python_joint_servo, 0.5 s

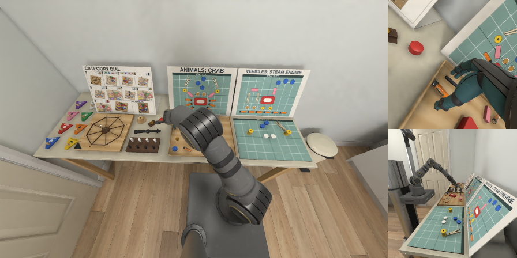R joints -52 42 -13 96 -47 24 88, 491 294 43, -1 0 -100, 100 -6 -1, 67, tips 13 -1 105, 18 78 105, 4 78 105. Torso joints 481. Base. Camera 10 162 700, 56 2 -83, 4 -100 0
arm.servo_j([-0.905, 0.733, -0.230, 1.673, -0.822, 0.418, 1.535])
arm.gripper.move(0.067)
arm.move_thumb(0.013, -0.001, 0.105)
arm.move_index(0.018, 0.078, 0.105)
arm.move_middle(0.004, 0.078, 0.105)
torso.move(0.481)
base.move(0.000, 0.000, 0.000)

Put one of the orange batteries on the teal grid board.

arm.servo_j([-0.936, 0.808, -0.271, 1.658, -0.845, 0.365, 1.601])
arm.gripper.move(0.030)
arm.move_thumb(0.013, 0.019, 0.105)
arm.move_index(0.018, 0.062, 0.105)
arm.move_middle(0.003, 0.062, 0.105)
